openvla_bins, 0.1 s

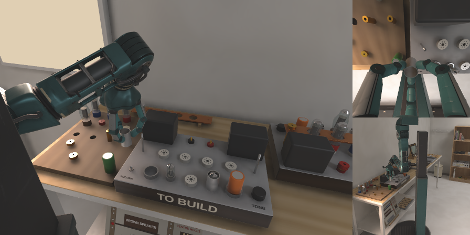R -140 43 582, -2 85 53, 71 39 -59, 25, tips 0 -21 152, 17 10 152, -18 10 151. Base. Camera 497, 2 -85 -52

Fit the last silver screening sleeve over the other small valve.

137 129 122 127 141 136 17 128 128 128 128 128 128 128 128 128 128 128 128
